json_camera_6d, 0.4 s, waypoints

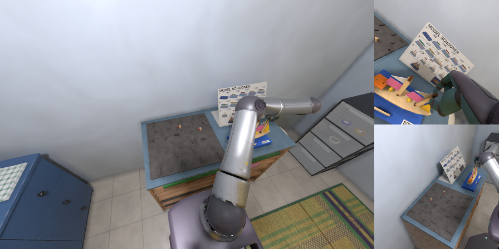R 516 -38 827, 1 63 78, -27 -75 61, 8, tips 16 30 124, 16 61 126, 7 45 63, -10 43 56, -22 42 51. Base. Head -16 47. Camera 811, 0 -67 -74
{"arm": {"position": [0.516, -0.038, 0.827], "rotation": [-0.963, 0.219, -0.159, -0.271, -0.749, 0.605], "gripper": 0.008, "thumb": [0.016, 0.030, 0.124], "index": [0.016, 0.061, 0.126], "middle": [0.007, 0.045, 0.063], "ring": [-0.010, 0.043, 0.056], "little": [-0.022, 0.042, 0.051]}, "base": [0.000, 0.000, 0.000], "head": [-0.278, 0.826]}

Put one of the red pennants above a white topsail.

{"arm": {"position": [0.455, -0.067, 0.812], "rotation": [-0.964, 0.209, -0.164, -0.266, -0.748, 0.608], "gripper": 0.013, "thumb": [0.015, 0.027, 0.124], "index": [0.016, 0.067, 0.125], "middle": [0.007, 0.044, 0.071], "ring": [-0.010, 0.041, 0.063], "little": [-0.021, 0.039, 0.056]}, "base": [0.000, 0.000, 0.000], "head": [-0.278, 0.827]}
